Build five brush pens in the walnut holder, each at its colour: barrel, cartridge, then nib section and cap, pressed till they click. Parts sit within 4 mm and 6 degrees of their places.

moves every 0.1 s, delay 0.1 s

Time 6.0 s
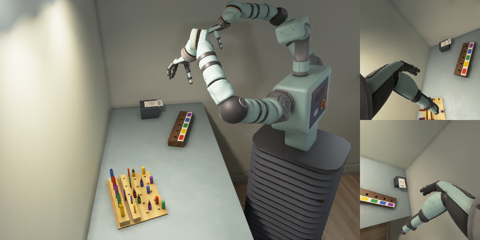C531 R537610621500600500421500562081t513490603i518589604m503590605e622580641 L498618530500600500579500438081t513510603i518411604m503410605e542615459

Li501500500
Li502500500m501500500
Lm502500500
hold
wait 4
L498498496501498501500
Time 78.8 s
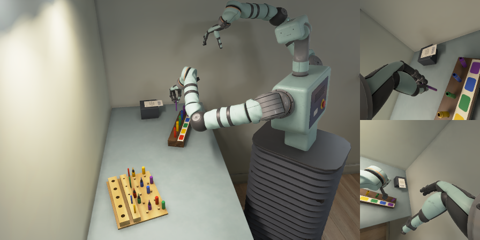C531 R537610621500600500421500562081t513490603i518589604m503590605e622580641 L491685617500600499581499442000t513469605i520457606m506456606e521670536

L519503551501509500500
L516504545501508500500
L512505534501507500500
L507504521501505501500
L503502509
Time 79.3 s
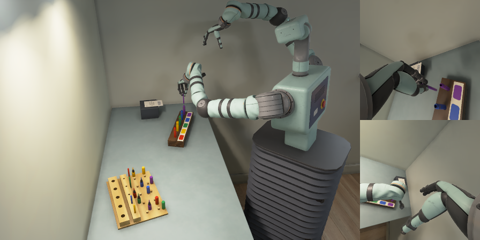C531 R538610621500600500421500562081t513490603i518589604m503590605e622580641 L500688642500600499570499429000t513469605i520457606m506456606e528664555

L501500501501500500500
L501499500
hold
hold
hold
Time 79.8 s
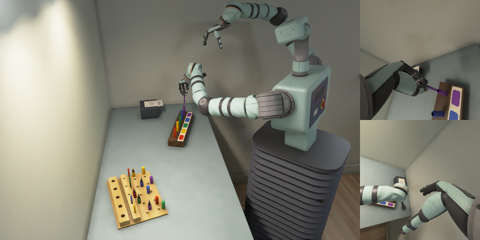C531 R538610621500600500421500562081t513490603i518589604m503590605e622580641 L501689645500600500569500428000t513469605i520457606m506456606e530664557

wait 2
L501499498
L501499497
hold
L501498499
hold
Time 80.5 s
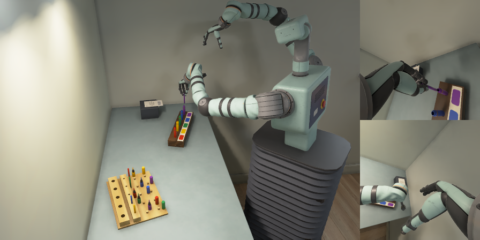C531 R538610621500600500421500562081t513490603i518589604m503590605e622580641 L501689645500600500569500428000t513469605i520457606m506456606e529664557

L501499500
L500503500
L499506501
L499508501
L501509500
L502507499
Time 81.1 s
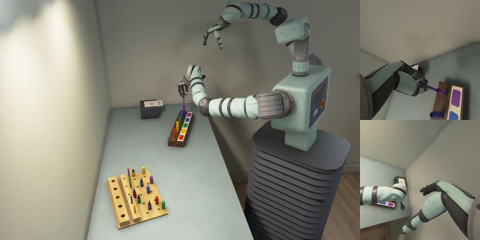C531 R538610621500600500421500562081t513490603i518589604m503590605e622580641 L500693645500600500569500428000t513469605i520457606m506456606e530665557

L501504499
L501501499
hold
hold
L502506499
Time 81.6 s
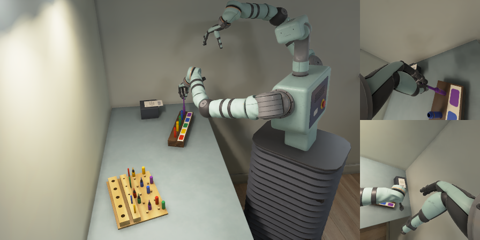C531 R538610621500600500421500562081t513490603i518589604m503590605e622580641 L500695645500600500569500428000t513469605i520457606m506456606e530666557

L502514499
L502518499
L501520499
L501516499
L501509499
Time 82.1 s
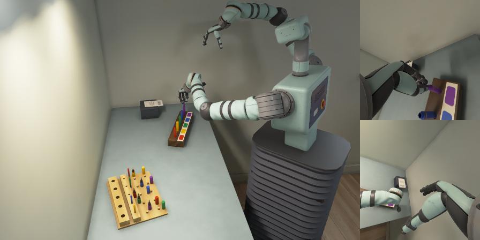C531 R538610621500600500421500562081t513490603i518589604m503590605e622580641 L500704645500600500569500428000t513469605i520457606m506456606e531670556

L502504499
hold
L501498499
hold
Lt500497499
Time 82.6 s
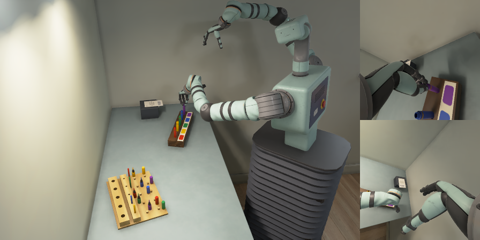C531 R538610621500600500421500562081t513490603i518589604m503590605e622580641 L500706645500600500569500428000t513469605i520457606m506456605e532671556

Lt500499500i500501500m500501500
L501497499t500501500i500499500m500499500
Lt500501500i500498500m500498500
L501497500t500502500i500495501m500498500
L501497500t500502500i501495500m500497500
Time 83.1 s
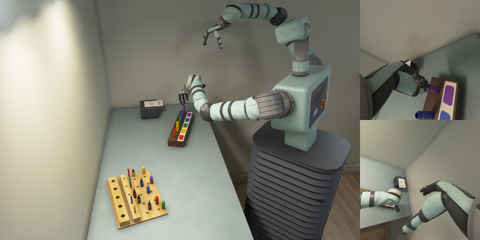C531 R538610621500600500421500562081t513490603i518589604m503590605e622580641 L500706645500600500569500428002t513470605i520458605m506455606e532671556

L501496499t500505500i501490501m500492500
L502491499t500507499i501485499m500489499
L501486497t500504500i500488500m500492500
L498484485500497500500i500491499m500497500
L494484472500494500500i500498499
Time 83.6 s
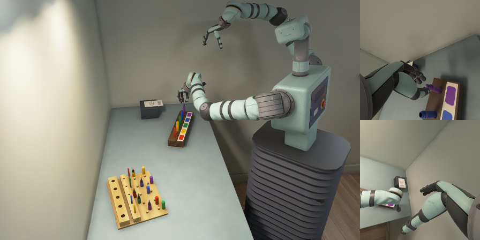C531 R538610621500600500421500562081t513490603i518589604m503590605e622580641 L500702644500600500570500428019t513476605i520445606m506444605e531670556

L490488460500493500500i500501499e486507469
L488492452500492500500
L488495448500491500500
L488497448500491500500t499500500
L487499448499491499500
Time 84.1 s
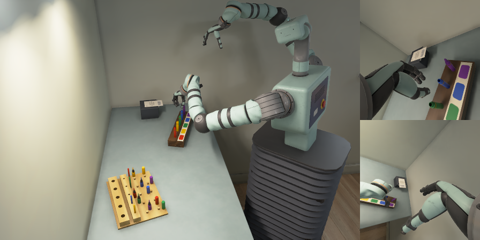C531 R537610621500600500421500562081t513490603i518589604m503590605e622580641 L493698621499600501580501439019t513476605i520445605m506445605e524675538

L487499448499491499500
L488499448499491500500
L488500449499491500500
L487500449499491500500
L487501449499491500500
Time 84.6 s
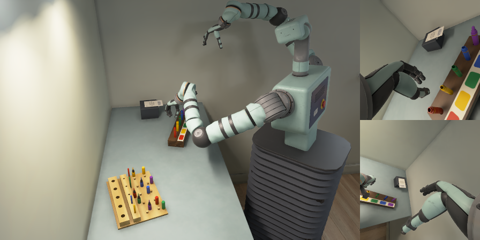C531 R537610621500600500421500562081t513490603i518589604m503590605e622580641 L485698593500600500589501454019t512476605i520445605m506445605e522679515

L488501449499491500500
L488501449500491500500
L488501449500491500500
L488501449499491500500
L488502450499491500500
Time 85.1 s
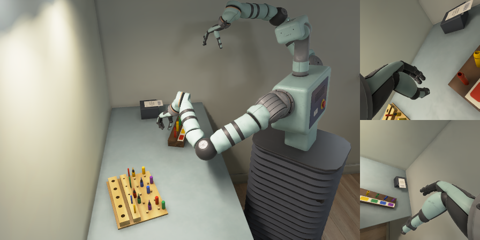C531 R537610621500600500421500562081t513490603i518589604m503590605e622580641 L477699565499600501595501469019t512476605i520445605m506445605e524678492

L488502450500491500500
L488502450500492500500
L488502450499492500500
L488502450499491500500
L488503450499491500500
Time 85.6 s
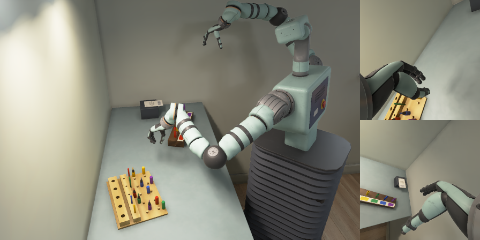C531 R537610621500600500421500562081t513490603i518589604m503590605e622580641 L468701537500600500599500485019t512476605i520445605m506445605e531673473

L488503450499491500500
L488503450499491500500
L488503450500491500500
L488503450500491501500
L488504450499491501500
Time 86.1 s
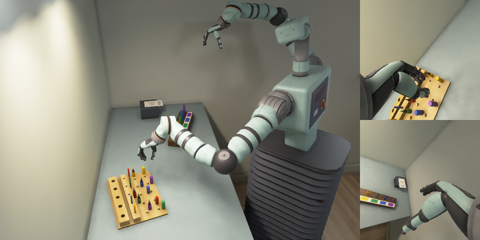C531 R537610621500600500421500562081t513490603i518589604m503590605e622580641 L460704509500600501600500502019t512476605i520445605m506445605e539669461

L489505450499491500500
L489505450499491500500
L488505450499491500500
L488506451499491501500
L489507453500491501500
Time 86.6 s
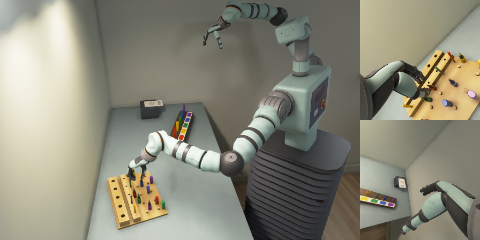C531 R537610621500600500421500562081t513490603i518589604m503590605e622580641 L452708481500600500598500519019t512476605i520445605m506445605e543667456

L492507462500493500500
L495508475499495500500
L497510488
L500511497
L502509501
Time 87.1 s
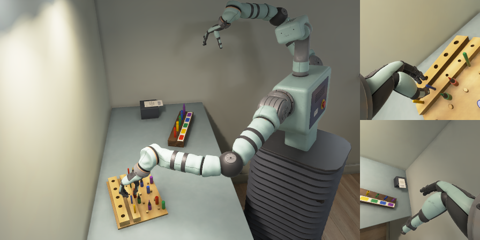C531 R537610621500600500421500562081t513490603i518589604m503590605e622580641 L448714466501600500596500528019t512476605i520445605m506445605e543668457

L501505501
L501502501
hold
hold
L502498500
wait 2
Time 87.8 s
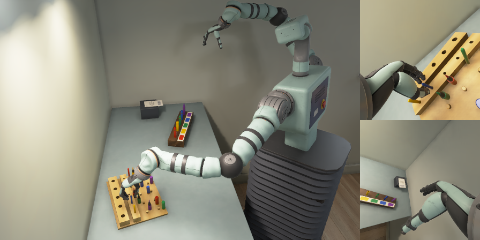C531 R537610621500600500421500562081t513490603i518589604m503590605e622580641 L448717466500600500596500528019t512476605i520445605m506445605e543670457

hold
hold
L502498501
L502497502
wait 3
Lt500494500i500505500m499505500
hold
L502499500t500494500i500505500m500505500
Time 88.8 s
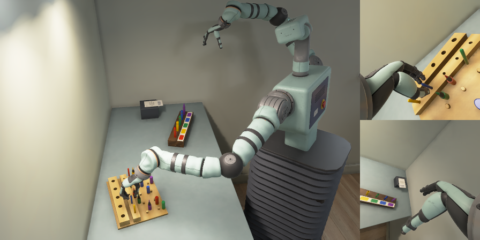C531 R537610621500600500421500562081t513490603i518589604m503590605e622580641 L448716467500600500596500528017t512475605i520446605m506446605e543670457

Lt500494500i500505500m500505500
L501498500t500494500i500505500m500505500
Lt500494500i500505500m500505500
Li500506500m500505500
Lt500496498i499501499m500501499
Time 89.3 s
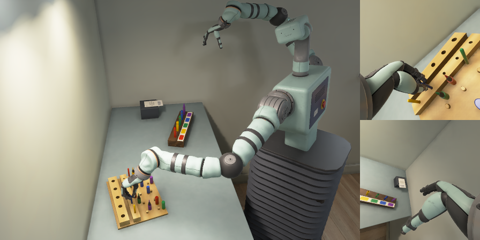C531 R537610621500600500421500562081t513490603i518589604m503590605e622580641 L448717467500600500596500528001t513467605i521454606m505453606e543670457

L502495500
L502490500
L502484500m500501499
L501479500
L502474504500501500500
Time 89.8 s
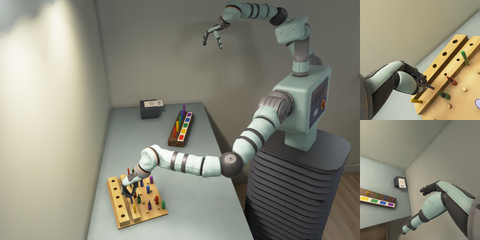C531 R537610621500600500421500562081t513490603i518589604m503590605e622580641 L448713467500600500596500528000t513465604i520454605m505453605e543668456

L505470511500503500500
L508468522500505500500
L511470535500506500500
L513474543500507500500
L514479547500508500500
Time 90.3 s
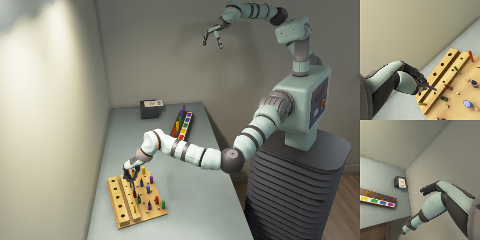C531 R537610621500600500421500562081t513490603i518589604m503590605e622580641 L451699476500600499598500522000t513465604i520453605m505453605e543662454

L515483549501507500500e491496506
L515485550501507500500e490498508
L515487551501508500500
L515489551501508499500
L515491551501507499500
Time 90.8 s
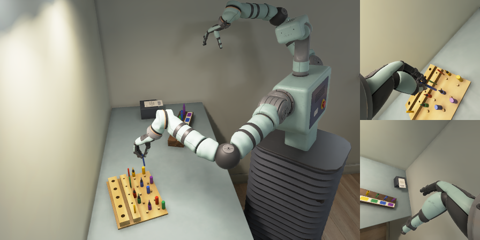C531 R537610621500600500421500562081t513490603i518589604m503590605e622580641 L459690502499600499600501508000t513465604i520453605m505453605e539658457

L515491551500507500500
L515492551500508500500
L516493551501508500500e481508524
L516493551501507500500e481511527
L515494552501507500500e480511531
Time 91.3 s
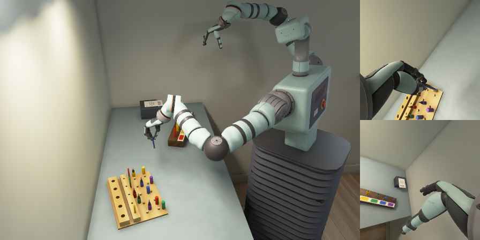C531 R537610621500600500421500562081t513490603i518589604m503590605e622580641 L466687527500600499600500495000t513465604i520453605m505453605e530658467

L515495552501507500500e481510534
L516496551501508500500e483511536
L516496551501508500500
L515496551500507500500
L515497551500507500500
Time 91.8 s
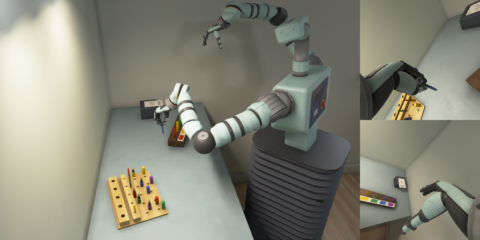C531 R537610621500600500421500562081t513490603i518589604m503590605e622580641 L476685558500600500598500480000t513465604i520453605m505453605e521663485

L515497550501507500500
L516498550501507500500
L516498550501507500500
L516499551501508500500
L515499551501508500500
